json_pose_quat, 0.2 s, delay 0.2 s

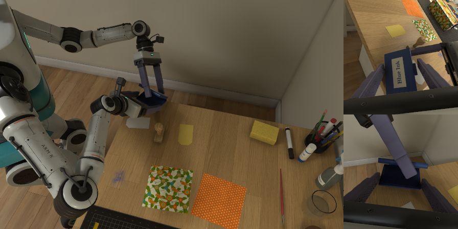R 456 -191 52, 71 30 -63, 38 -92 -1, 109. L 495 -187 74, -20 -74 -64, -75 -31 58, 87. Camera 209 -818 846, 30 52 -80, 86 -51 -1
{"right": {"position": [0.456, -0.191, 0.052], "rotation": [0.087, -0.886, -0.176, -0.420], "gripper": 0.109}, "left": {"position": [0.495, -0.187, 0.074], "rotation": [0.412, 0.804, -0.420, 0.092], "gripper": 0.087}}

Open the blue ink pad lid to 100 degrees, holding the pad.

{"right": {"position": [0.456, -0.191, 0.053], "rotation": [0.087, -0.885, -0.176, -0.421], "gripper": 0.104}, "left": {"position": [0.507, -0.177, 0.087], "rotation": [0.323, 0.802, -0.465, 0.190]}}
